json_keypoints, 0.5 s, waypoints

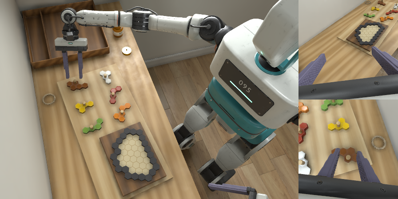R 505 -557 74, 33 49 -81, 82 -57 -1, 47. L 449 208 239, 45 -66 -60, -84 -54 -4, 128. Base. Camera 714 142 1083, -36 -35 -87, -79 60 8
{"right": {"points": [465.8, -615.3, 171.2, 477.8, -538.1, 74.2, 532.7, -575.9, 73.8]}, "left": {"points": [395.1, 287.0, 310.8, 387.1, 167.7, 236.0, 511.7, 247.4, 242.2]}, "base": [0.0, 0.0, 0.000]}

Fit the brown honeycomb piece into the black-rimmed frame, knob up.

{"right": {"points": [469.6, -616.7, 167.2, 481.8, -540.8, 69.2, 536.7, -578.6, 69.4]}, "left": {"points": [395.0, 287.1, 310.9, 386.9, 167.8, 236.2, 511.5, 247.3, 242.3]}, "base": [-0.2, 0.0, 0.000]}
